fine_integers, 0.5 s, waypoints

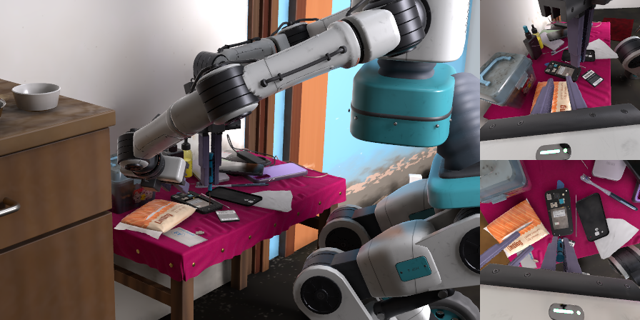R 454 9 81, 0 0 -100, -74 -68 0, 13. L 509 77 80, -1 -82 -57, -100 1 0, 30. Base. Camera -95 1618 706, 27 -91 -32, -96 -29 2
45367,869,8069,28742,-12627,27,1280,50890,7651,8008,16268,-16504,8548,2984,0,0,0

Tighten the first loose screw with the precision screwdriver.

45402,1136,8046,31014,5000,-16,0,50902,7669,8003,16272,-16503,8550,2984,5,-1,0
